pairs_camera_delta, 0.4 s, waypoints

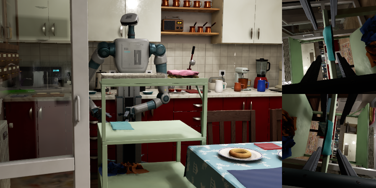R -242 206 2460, 54 19 -82, 2 -98 -21, 52. L -124 203 2483, -13 20 -97, -2 98 21, 52. Base. Camera 1301, 1 -99 -12

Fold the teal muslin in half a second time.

R: position x=+4 y=+15 z=-22 rotation rx=-1.0 ry=+0.0 rz=-0.4 grip=-4 | L: position x=+4 y=+15 z=-24 rotation rx=-3.0 ry=-0.4 rz=-0.6 grip=-4 | base forward=+0 left=+0 turn_left=+0.0
